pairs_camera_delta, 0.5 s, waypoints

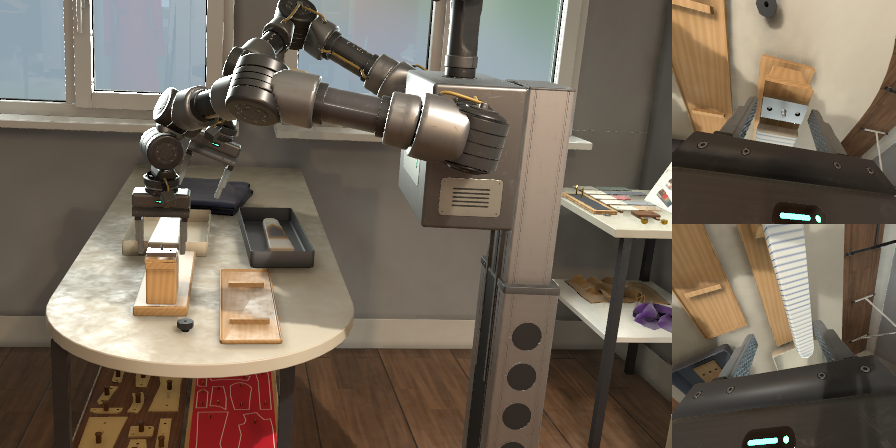R -312 -86 1813, -39 91 17, -91 -35 -21, 79. L -355 47 1618, -7 94 35, -99 -3 -14, 72. Base. Camera 614, 6 -97 -25

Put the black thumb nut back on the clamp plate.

L: position x=+17 y=-19 z=-27 rotation rx=-0.7 ry=-4.7 rz=-2.0 grip=-8 | base forward=+0 left=+0 turn_left=+0.0
